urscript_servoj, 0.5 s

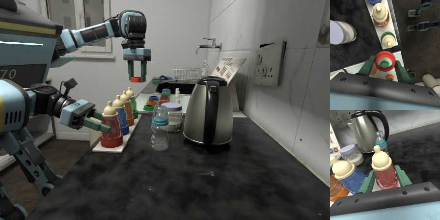R joints 86 38 -88 123 -8 -73 85, 552 -91 66, 92 20 -35, 21 -98 0, 55. L joints 140 39 -109 99 -72 83 127, 516 200 171, 1 0 -100, -95 32 -1, 56. Torso joints 415. Base. Camera 856 -582 276, -25 93 -27, 96 27 3
servoj([1.5043, 0.6695, -1.5403, 2.1414, -0.1347, -1.2700, 1.4838]) # right
rq_move(128) # right
servoj([2.4450, 0.6758, -1.9108, 1.7235, -1.2622, 1.4543, 2.2171]) # left
rq_move(125) # left
set_torso([0.415])
set_base([0.000, 0.000, 0.0000])

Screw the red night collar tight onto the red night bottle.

servoj([1.5030, 0.6699, -1.5411, 2.1401, -0.1351, -1.2683, 1.4847]) # right
rq_move(151) # right
servoj([2.4387, 0.3367, -1.8691, 1.4988, -1.1737, 1.4479, 2.5331]) # left
rq_move(150) # left
set_base([0.000, 0.000, 0.0001])
